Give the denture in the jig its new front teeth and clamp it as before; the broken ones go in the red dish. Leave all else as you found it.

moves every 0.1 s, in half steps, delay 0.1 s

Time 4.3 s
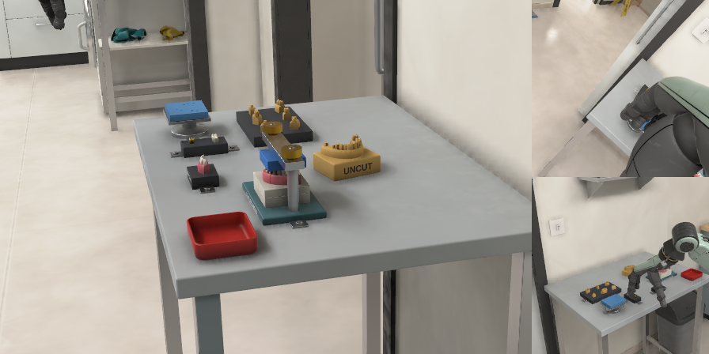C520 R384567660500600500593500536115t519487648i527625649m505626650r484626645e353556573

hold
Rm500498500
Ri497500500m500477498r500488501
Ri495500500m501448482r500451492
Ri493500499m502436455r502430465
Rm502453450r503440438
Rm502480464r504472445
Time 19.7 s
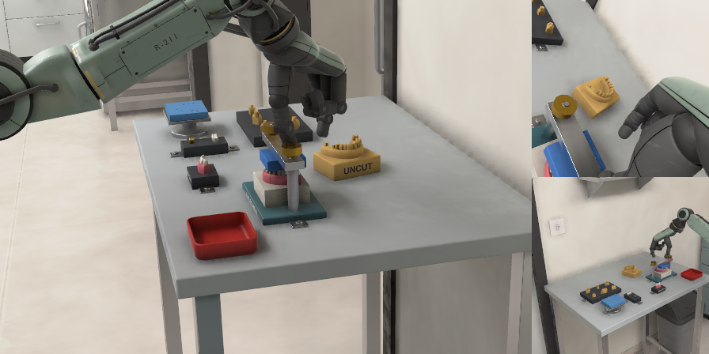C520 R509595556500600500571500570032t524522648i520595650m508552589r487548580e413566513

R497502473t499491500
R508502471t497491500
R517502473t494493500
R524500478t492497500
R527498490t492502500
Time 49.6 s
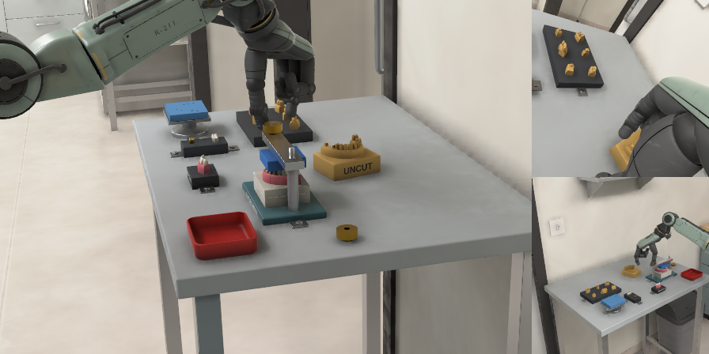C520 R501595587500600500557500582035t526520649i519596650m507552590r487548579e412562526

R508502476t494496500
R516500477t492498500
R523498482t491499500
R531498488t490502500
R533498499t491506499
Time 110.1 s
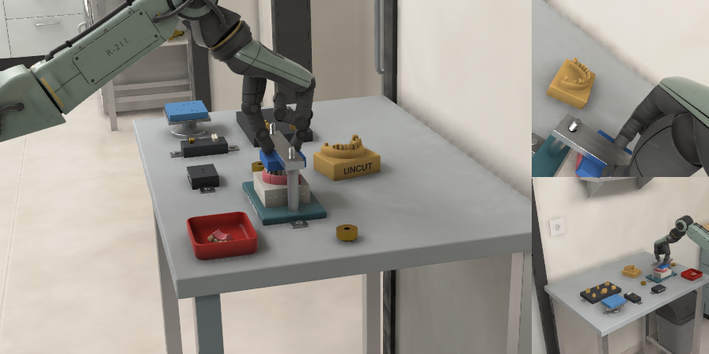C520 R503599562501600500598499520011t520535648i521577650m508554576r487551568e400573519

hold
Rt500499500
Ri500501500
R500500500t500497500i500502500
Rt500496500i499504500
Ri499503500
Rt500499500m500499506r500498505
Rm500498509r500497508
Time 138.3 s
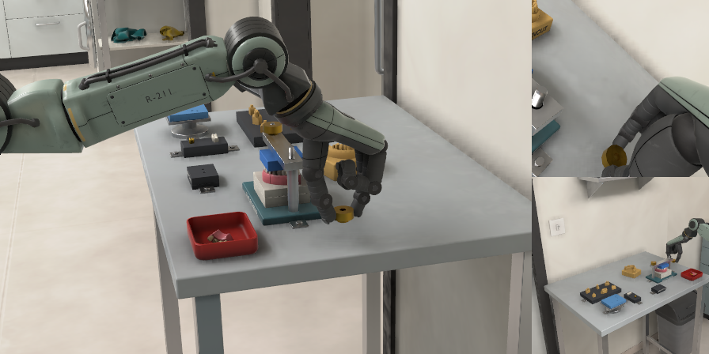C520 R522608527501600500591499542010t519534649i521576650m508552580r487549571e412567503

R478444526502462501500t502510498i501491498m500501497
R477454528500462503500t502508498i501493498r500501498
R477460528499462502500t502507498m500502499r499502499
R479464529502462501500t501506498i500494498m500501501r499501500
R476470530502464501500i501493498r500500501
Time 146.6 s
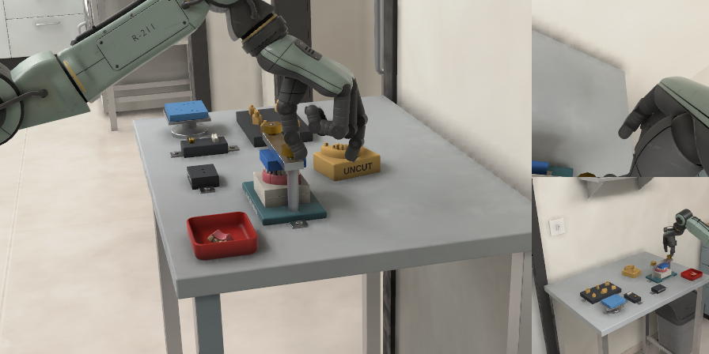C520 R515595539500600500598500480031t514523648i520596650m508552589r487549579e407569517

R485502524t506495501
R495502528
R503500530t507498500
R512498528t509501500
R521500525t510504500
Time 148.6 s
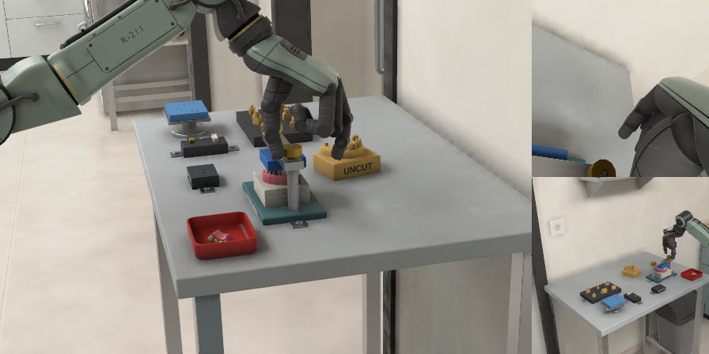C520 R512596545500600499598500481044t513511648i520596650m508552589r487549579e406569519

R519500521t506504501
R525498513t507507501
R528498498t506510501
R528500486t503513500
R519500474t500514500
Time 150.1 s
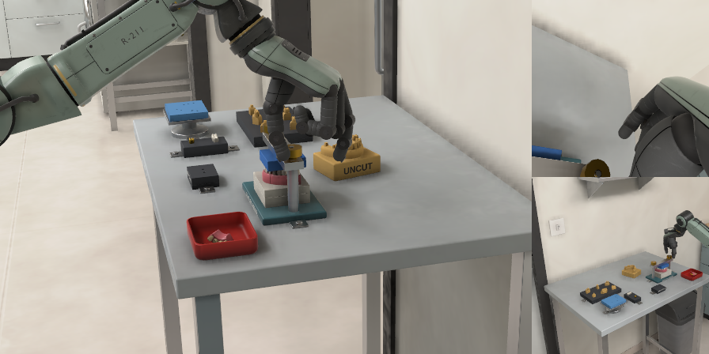C520 R512596543500600499598500481039t513515648i520596650m508552589r487549579e406570518

Rt509500501
Rt509502501
Rt508504500
Rt507506500
Rt506507500
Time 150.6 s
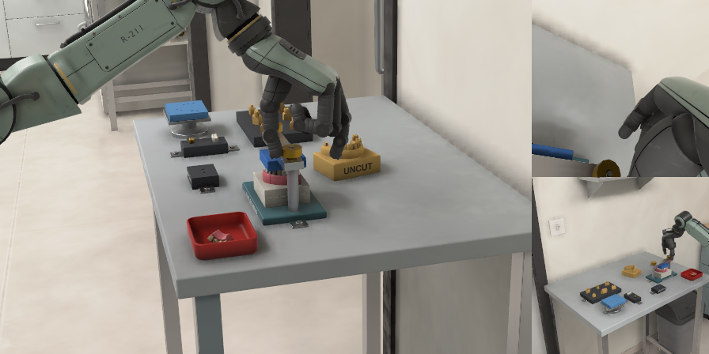C520 R512596545500600499598500481043t520511649i520596650m508552589r487549579e406570519

Rt504508500
R507498507t503509500
R513498517t503510500
R520498520t502511500
R527498514t501512499
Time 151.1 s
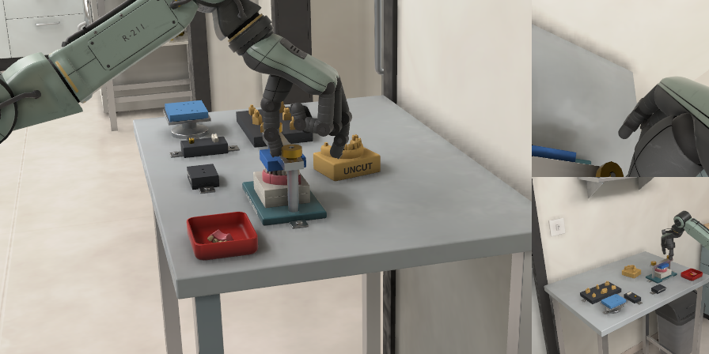C520 R513596548500600499598500481042t523513649i520596650m508552589r487549579e407568520

R529500501t499512499
R528500488
R522498476t496507499
R512498469t494504499
R500500466t492500500
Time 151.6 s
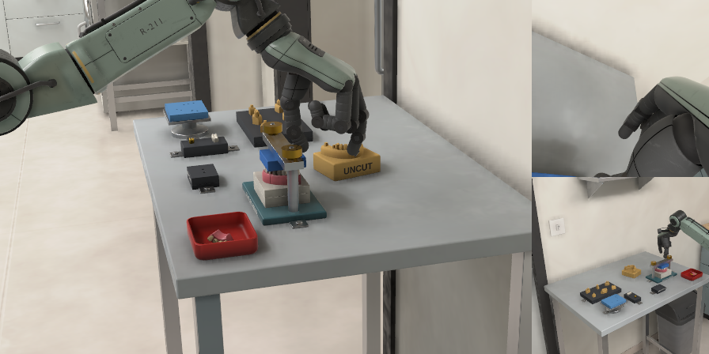C520 R519596547500600499598500481030t526525648i520596650m508552589r487549579e411565520

R490502466t491495500
R483504473t491491501
R476504482t492488501
R474502496t496488501
R477500508t499489500
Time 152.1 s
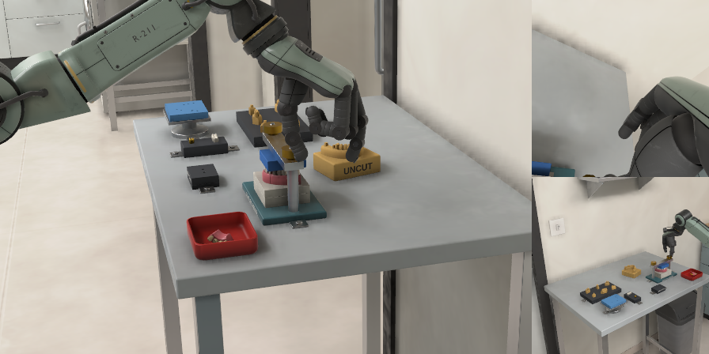C520 R515596540500600500598500481036t515519648i520596650m508552589r487549579e407569517

R483500517t503496500
R491500526t505500500
R488500523500492500500i500497500
R475498517500476500500t505502501i500493500
R470498511500466500500i500490500
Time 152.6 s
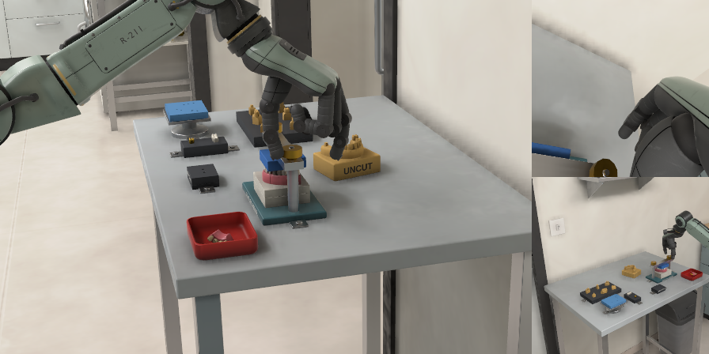C520 R510596545500600499599500486040t517514648i520594650m508552589r487549579e404571518

R476498502500464500500t501504500i500498500
R486500499502456501500t501512499i501493499m500500498r500500498
R496500499502442501500t500502500i500497500m500501500r500500501
R500500500502432501500t500502500m500500501r500500501
R502500501502428501500t500503500
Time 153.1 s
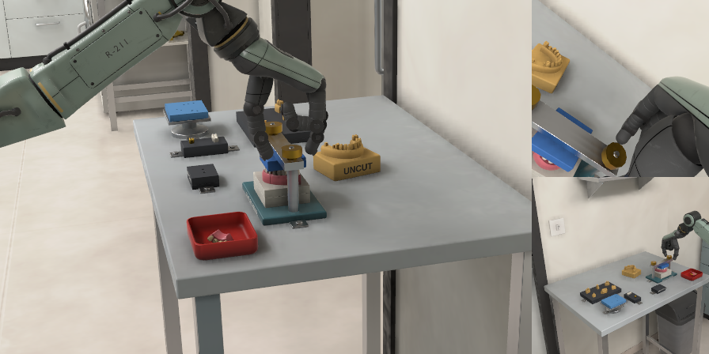C520 R506596546501600499593500538029t520521649i520585650m508552589r487548580e403573511

R500500500502426501500m500500501
R501500498502426501500t500505500i500498500
R501498498503426500500t500506500i500495500
R501500498502422501500t499508500i500494500
R501500498502426501500t500510500i501494500
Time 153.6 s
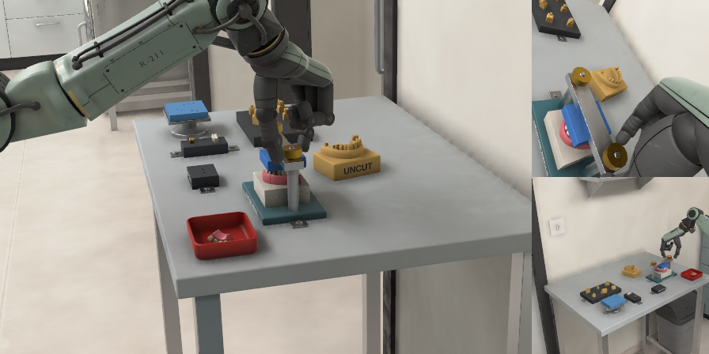C520 R506596546501600500551499586020t520528648i520583650m508552590r487549580e415565506

R500498500502456501500t500503500i500499500
R500498500502486501500t500503500
Ri500495499
Rt501507498i502489497m500500497r500500497
Rt501514496i502482495m500499496r500500496
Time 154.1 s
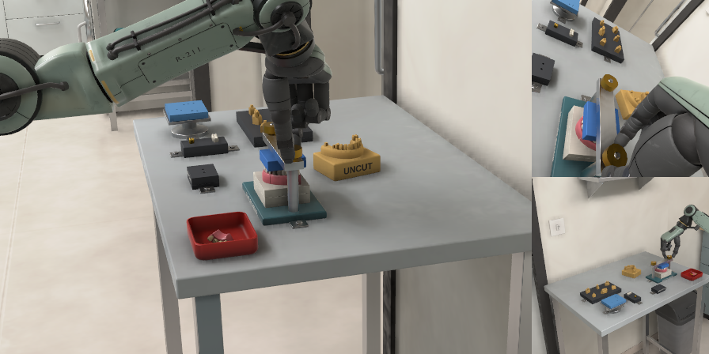C520 R506595547501600501526499597011t519535648i521579650m508552589r487549579e420560505

Rt502517495i503480494
Rm500500496r500500497
Rm500500496r500500497
R500500497500506500500m500500496r500500497
R500500497500534500500m500500496r500501497
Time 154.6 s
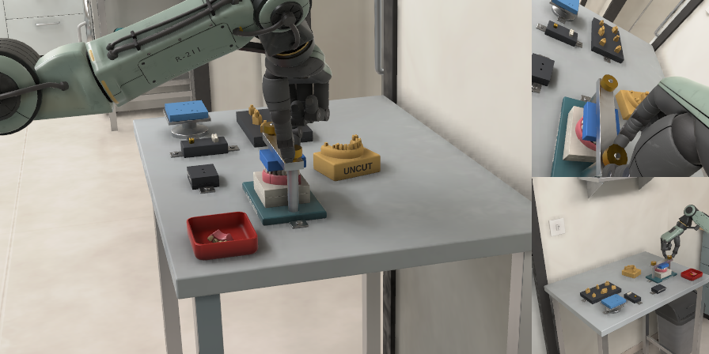C520 R506595547501600501526499596009t520536648i521577650m508552583r487549574e420561505

R498500499499564502500m500500496r500501497
R500500497497576500500
R500500497498578499500m500500497r500501497
R500500497498576499500
R501500496498574499500t506516496m500501498r500501497
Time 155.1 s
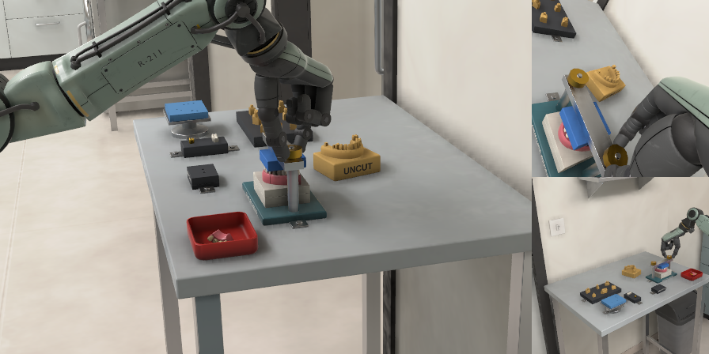C520 R506596547500600500577500564009t516536648i521578650m508552578r487550570e406571509

R501500496498576499500
R502500494498576499500
R500500493498568499500t510516496m500501499r500501500
R499500494498540499500t512517495
R499500502498514499500
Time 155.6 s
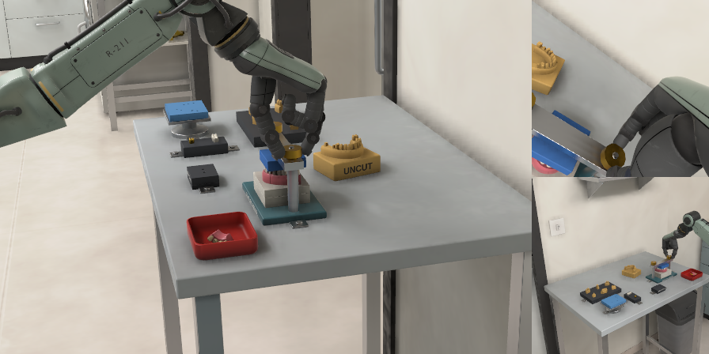C520 R506595546501600500600499506009t515536648i521576650m508553576r487551567e401574515

Ri502484495
hold
R498500506t506512497i501489497
Rt502503499i500497499
R498500503t500499500i501500500
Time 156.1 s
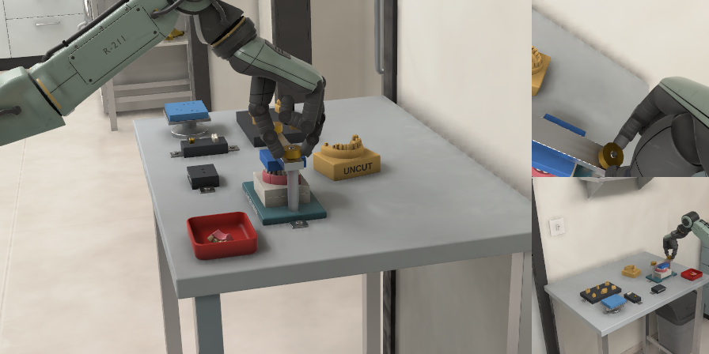C520 R506596546501600499600499503010t516536648i521576650m508554576r487552568e401574515

Ri500501500
Rt501499500
Rt501499500
Rt501497500i500502500
Rt502493501i499507500m500499505r500498504
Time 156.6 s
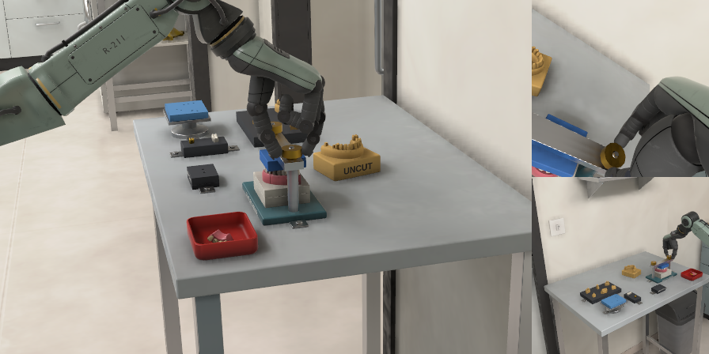C520 R506596546501600499600499503015t516533648i521580650m508554576r487552568e401574515

Rt503493501i499509500m500498508r500497507
Ri499506500m500498509r500497508
Rt502497500i500502500m500500507r500499507
Ri500499500m500501506r500500505
R500496500m500500503
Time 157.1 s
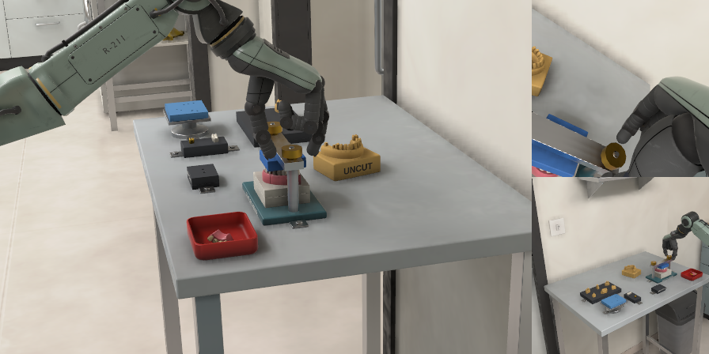C520 R506596546501600499600499503024t519526648i520587650m508552588r487548578e401574515

R500480500m500500502
R498460499t500497500i499502500r500500501
R486442495502496501500t500494500i499506500
R470436491500490503500t500491500i500509500
R450438484499484502500t500489500i500510500
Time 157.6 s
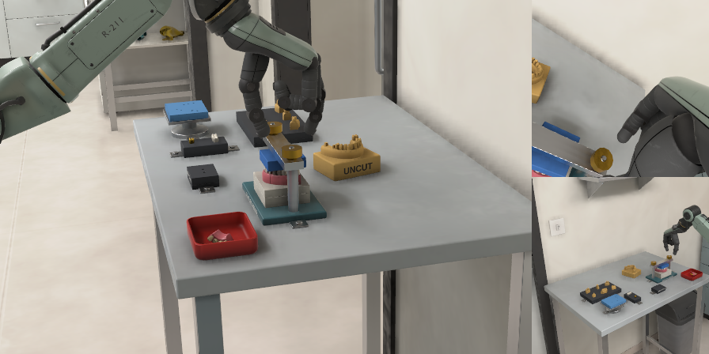C520 R503584545501600500600499506032t519521648i519592650m508552589r487549580e403572516

R434442479499480502500t500491500i500508500
R428446477500480503500i500505500
R432448478500480503500
R442458481500482503500
R455466484500486503500
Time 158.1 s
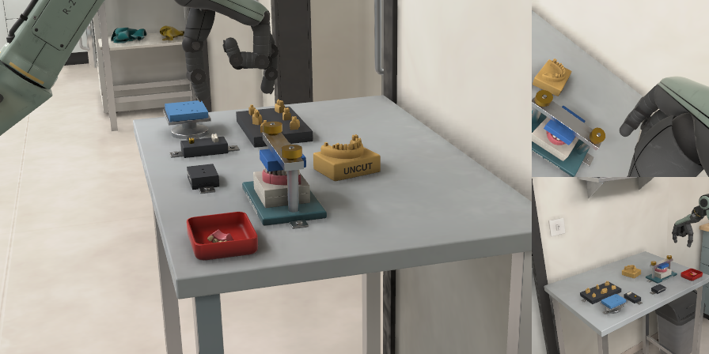C520 R484568539501600500597499526045t519512648i519600650m508552589r487549580e400575512

R468476489500490503500
R479484495500494503500
R490494497
hold
R500500500499500502500
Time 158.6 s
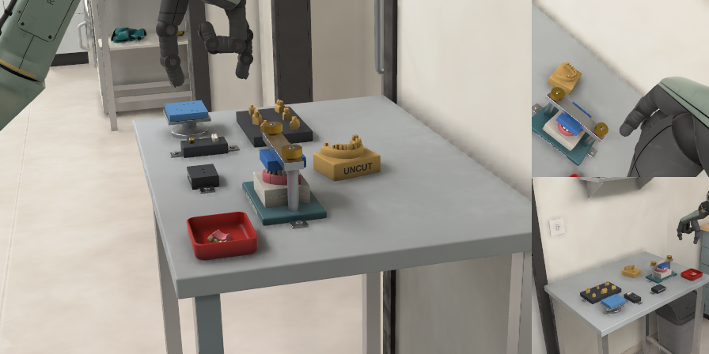C520 R480566538500600501596500529045t519512648i519600650m508552589r487549580e400575511

hold
hold
hold
hold
hold
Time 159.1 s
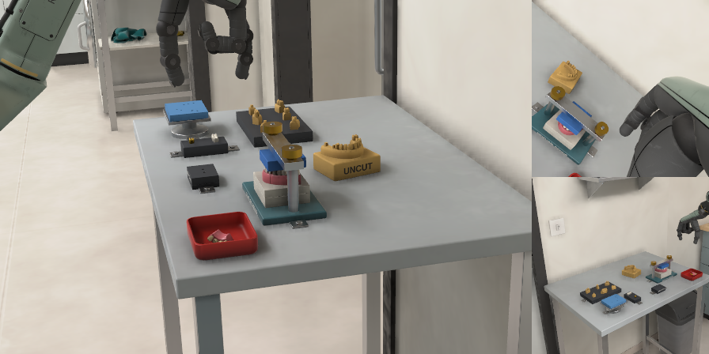C520 R480565538500600500596500529045t519512648i519600650m508552589r487549580e400575511

hold
hold
hold
hold
hold
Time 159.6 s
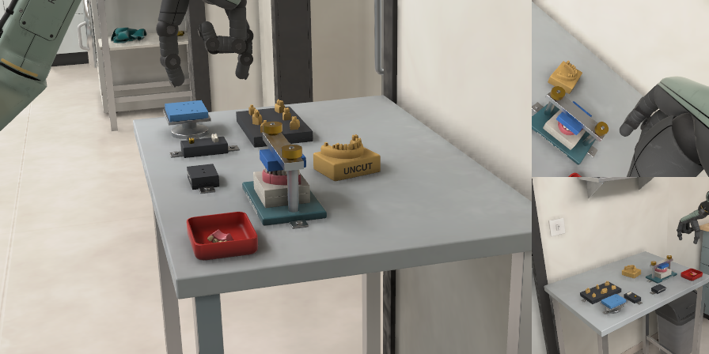C520 R480565538500600500596500529045t519512648i519600650m508552589r487549580e400575511

done
